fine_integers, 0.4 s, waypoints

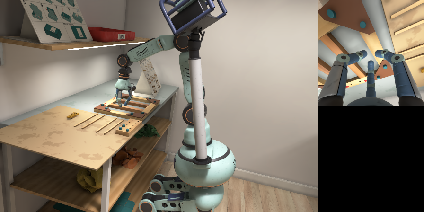R 402 -9 73, 1 0 -100, 84 55 0, 23, tips 0 -19 147, 17 10 147, -17 10 147. Base. Camera -142 1296 534, 23 -92 -31, -95 -27 12
40241,-877,7294,14879,27602,1,2298,0,-1902,14669,1688,984,14698,-1741,966,14726,0,0,0

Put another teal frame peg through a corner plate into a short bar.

33531,12591,7495,10953,29494,14,2334,0,-1900,14673,1668,929,14699,-1755,1025,14741,-1,10,0
